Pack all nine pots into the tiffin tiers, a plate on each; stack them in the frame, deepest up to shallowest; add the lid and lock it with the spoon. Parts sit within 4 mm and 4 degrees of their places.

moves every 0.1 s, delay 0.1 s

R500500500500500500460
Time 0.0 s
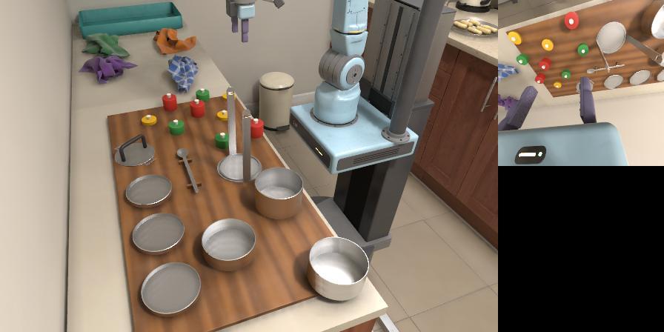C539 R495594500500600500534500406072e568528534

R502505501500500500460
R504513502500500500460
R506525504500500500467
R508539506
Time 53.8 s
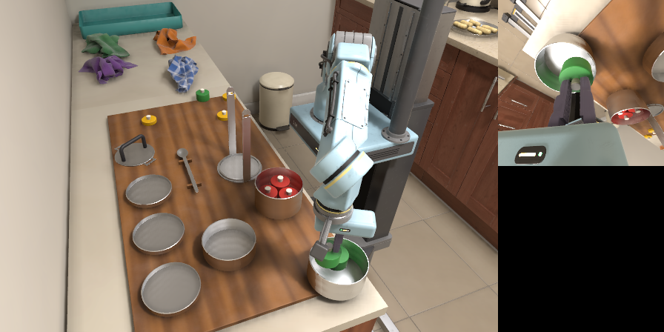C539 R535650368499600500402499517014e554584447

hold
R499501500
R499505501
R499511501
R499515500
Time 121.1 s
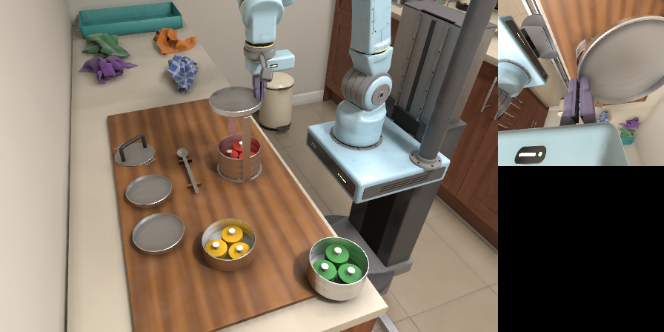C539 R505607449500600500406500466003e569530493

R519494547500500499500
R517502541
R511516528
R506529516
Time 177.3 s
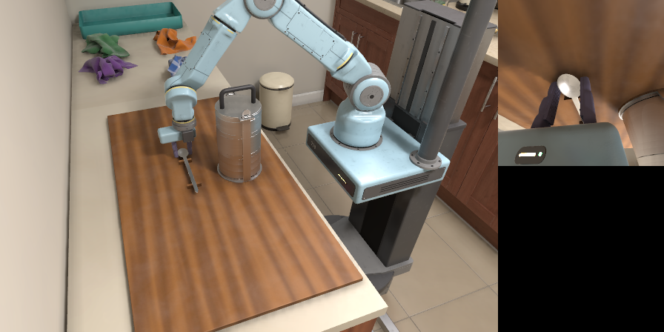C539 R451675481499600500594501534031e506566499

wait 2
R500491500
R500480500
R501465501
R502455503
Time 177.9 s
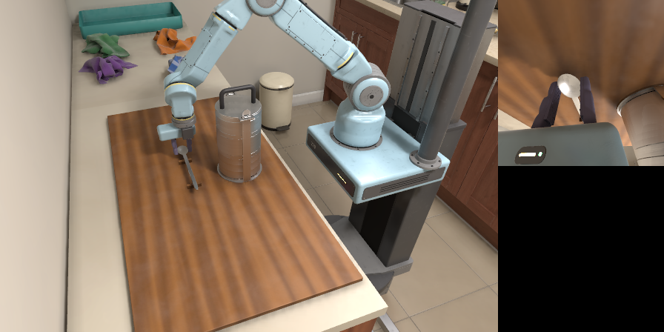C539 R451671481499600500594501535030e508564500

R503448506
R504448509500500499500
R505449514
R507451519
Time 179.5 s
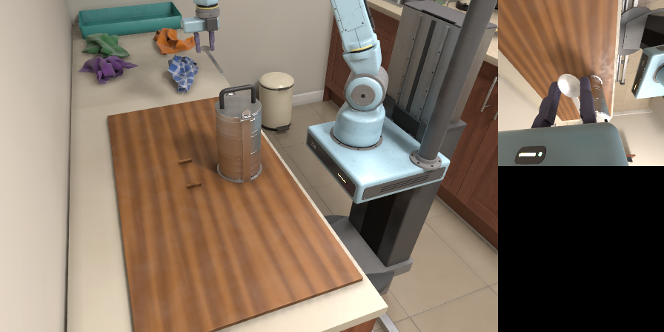C539 R470612528500600500594500534030e547537516

R503529507
R501520502
R501510500
R500503500
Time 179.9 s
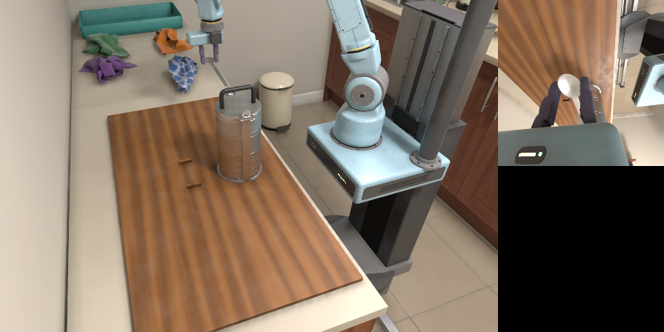C539 R471623532500600501594500534030e544538518

hold
hold
R501500496499500499500
R503501492
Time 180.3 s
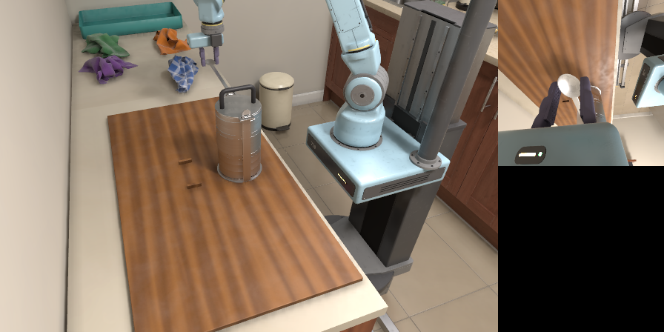C539 R471624532500600501594500534030e544538519

R504501489
R504500488
R504499488
R504500489
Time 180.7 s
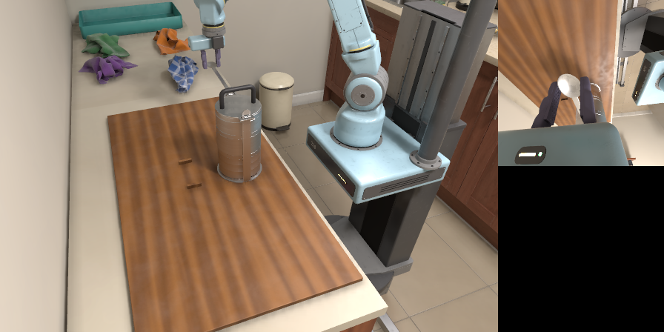C539 R473624527501600501594499534030e545538517

R504500489
R503500489
R503500490
R503500491
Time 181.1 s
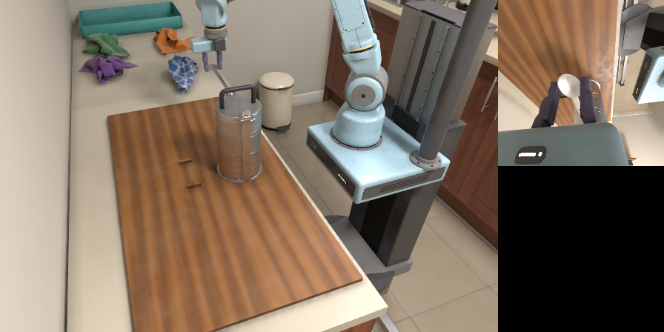C539 R474624522501600501594499534030e547537515

hold
hold
R500500500
hold
hold
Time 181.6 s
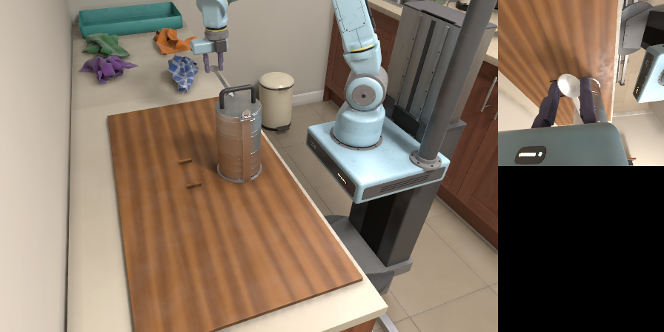C539 R475624521501600500594499534030e548536514

hold
R503500492
R506500483
R508500476500499501500
R509500472
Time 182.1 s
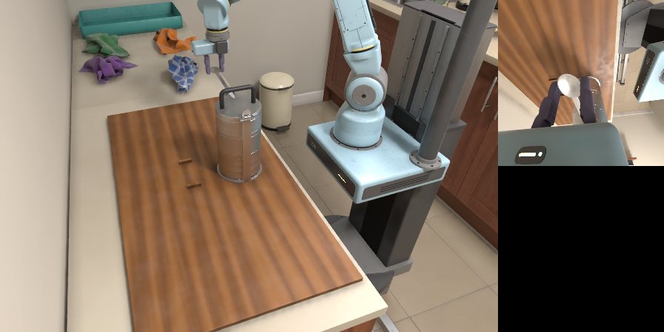C539 R476624517501600500594499534030e549536513

R510500470
R510500470
R509500473
R509500476
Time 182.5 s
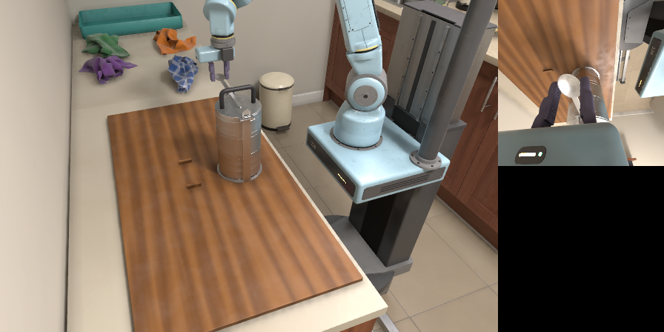C539 R481625505500600501594500535030e552534509

R507501479
R506501483
R505500485
R505500486
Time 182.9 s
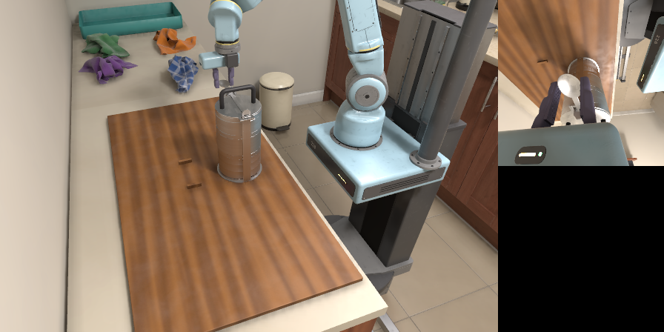C539 R484625496500600500594500535030e554533506

R505500486
R504500488
R503500493
hold
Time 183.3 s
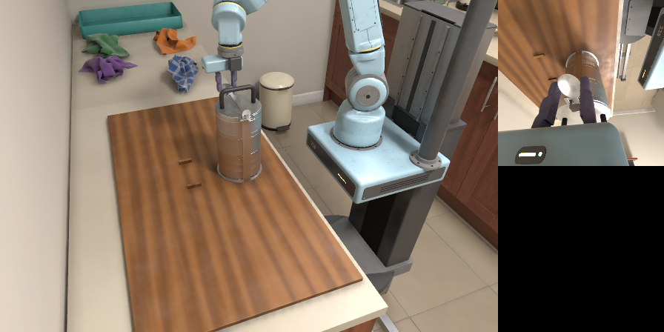C539 R486625490500600500594500535030e556533504

hold
hold
R499500500500500500511
hold
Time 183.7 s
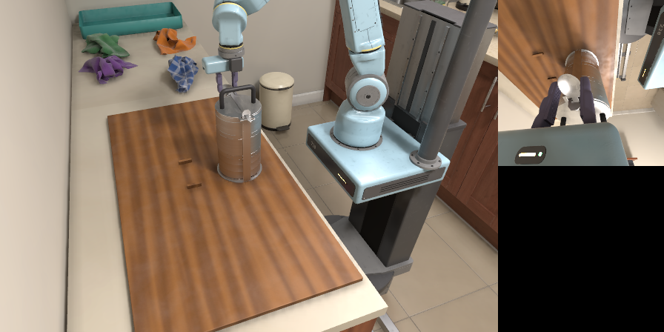C539 R486625489500600500594500535031e556533504

hold
hold
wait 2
R502493501
R504484502
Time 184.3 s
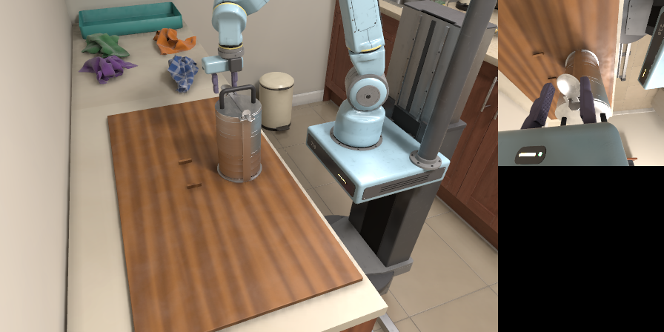C539 R486625489500600500594500535042e556532504

R507475508
R511470516500500500530
R516468525
R520468531
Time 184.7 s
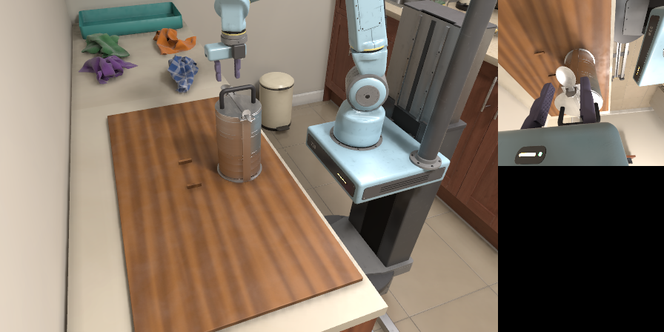C539 R489615493500600500594500535044e563531504

R522471532
R520476529500500500500
R514483522
R509490515
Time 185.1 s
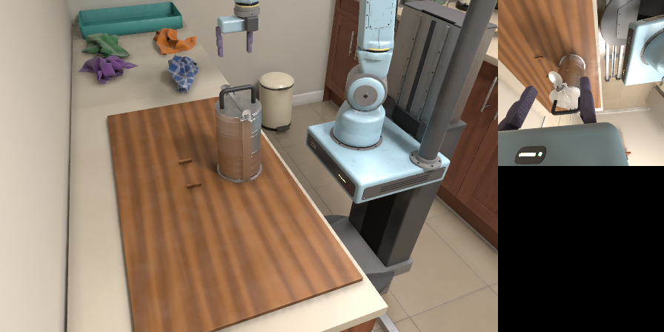C539 R498603506499600500594501535072e577529503

R504496507
hold
hold
R500500500
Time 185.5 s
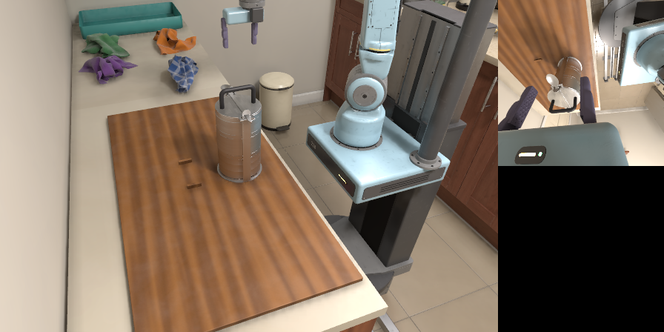C539 R500600510499600500594501535072e580528503

hold
hold
hold
hold
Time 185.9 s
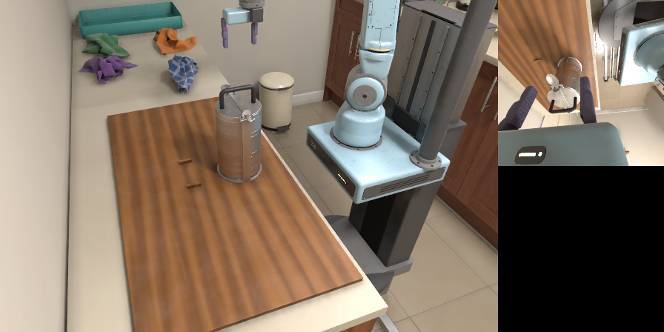C539 R500600510499600500594500535072e580528503

hold
hold
hold
hold
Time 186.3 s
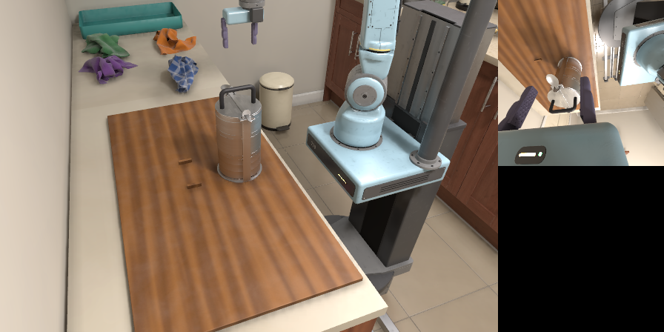C539 R500600510499600500594500535072e580528503

done
